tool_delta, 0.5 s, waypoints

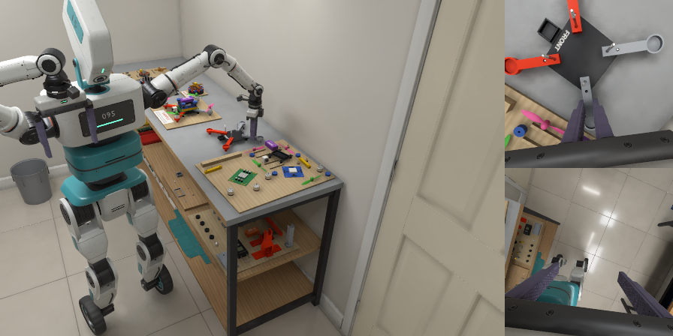R -526 617 1054, 0 100 0, -74 0 -67, 128. L 37 989 1838, -1 100 0, 27 0 96, 17. Base. Camera 1020, 2 54 84, 100 -3 0

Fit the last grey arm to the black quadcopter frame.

R500500500 L500500504500500500531 B500500500
